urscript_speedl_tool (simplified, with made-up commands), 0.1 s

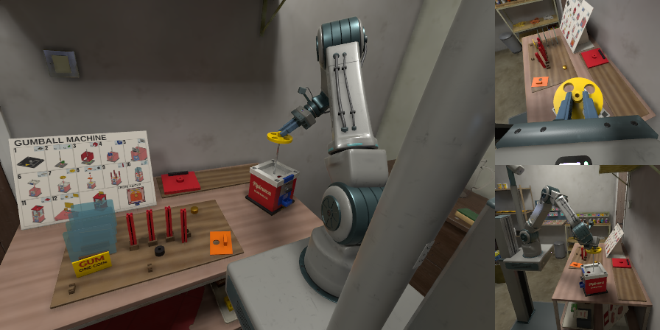R 163 295 890, -74 67 -11, -15 -1 99, 19. Base. Camera 615, 4 45 89, 100 -9 0

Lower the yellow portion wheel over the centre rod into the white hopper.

speedl(in_tool([-0.018, 0.001, 0.018, 0.00, 0.00, 0.00]), a=5)
rq_move(255)
set_base([0.000, 0.000, 0.00])
